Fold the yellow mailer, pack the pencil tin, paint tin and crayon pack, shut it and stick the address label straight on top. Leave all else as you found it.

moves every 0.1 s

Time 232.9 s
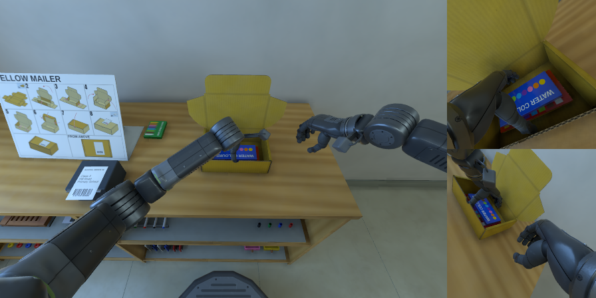C548 R566611348491599515451483586026t515526624i521567625m504568626r488568621l472570609e633562261 L512637363507600500498500400096t516518620i521384618m504387620r487384616l473392600e443606295 E500547

L500477498t501509496m500493498l498494495
L499462496t499504497i500502501m500497499e500486510
L498453492t499497500i500505502m500501500e499483512
L491456490500498500500t499489504i500508503m500505501e495486510
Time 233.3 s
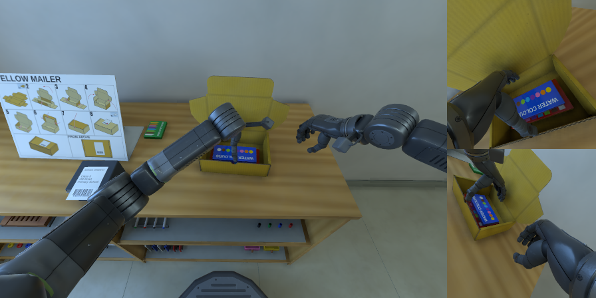C548 R566611348491599515451483586026t515526624i521567625m504568626r488568621l472570609e633562261 L512625361507600500498500400096t515520618i521386619m504385620r487384616l472389598e442602298 E500547

L482470489500496500500t500504499i500498499m500499500
L474485489499495500500t500506498
L468493490499494500500e474497499
L465497491500493500500e469495499
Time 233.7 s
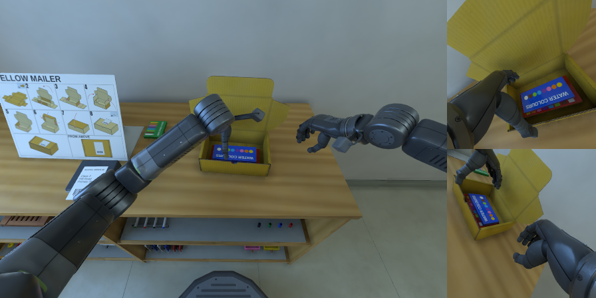C548 R566611348491599515451483586026t515526624i521567625m504568626r488568621l472570609e633562261 L501617357507600501506500400096t515522618i521385618m504384620r487384616l472389598e436600298 E500547

Re501496500 L464498491500492500500e470497496
L466498491499493500500
L466498493499494500500
L467499496500495501500
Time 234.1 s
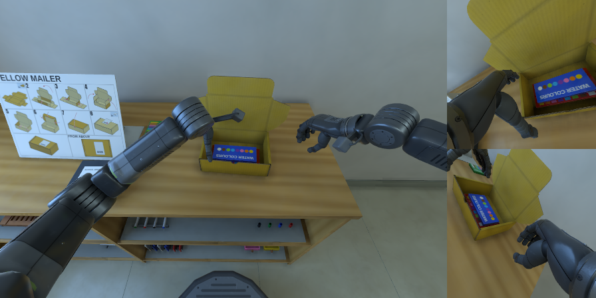C548 R566610348491599515451483586026t515526624i521567625m504568626r488568621l472570609e634561261 L488616354507600501515500401096t515522618i521385618m504384620r487384616l472389598e425600296 E500547

L468499499500496501500
L469498503500497501500
L469498506500498501500
L470499510
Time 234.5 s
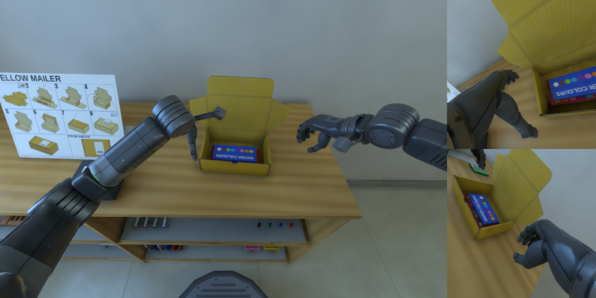C548 R566610348491599515451483586026t515526624i521567625m504568626r488568621l472570609e634561261 L475616356506600502519501402096t515522617i521385618m504384620r487384616l472389598e417600293 E500547

L472499513500500501500
L473499517499502502500
L474498521500503502500
L474499524500503502500
